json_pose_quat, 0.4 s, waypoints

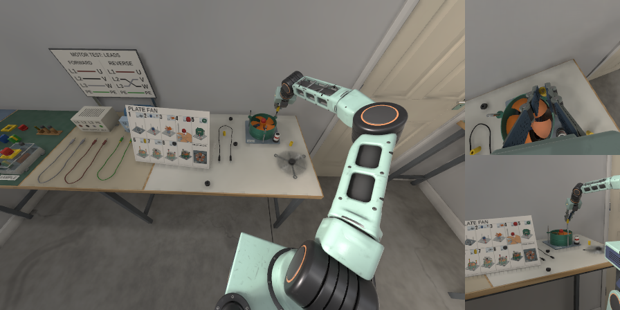R 820 138 174, 60 9 -79, 15 -99 0, 16. Base. Camera -8 158 709, 59 19 -79, 30 -95 0
{"arm": {"position": [0.820, 0.138, 0.174], "rotation": [0.024, -0.944, -0.069, -0.321], "gripper": 0.016}, "base": [0.000, 0.000, 0.000]}

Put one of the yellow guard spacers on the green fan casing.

{"arm": {"position": [0.819, 0.138, 0.166], "gripper": 0.009}}
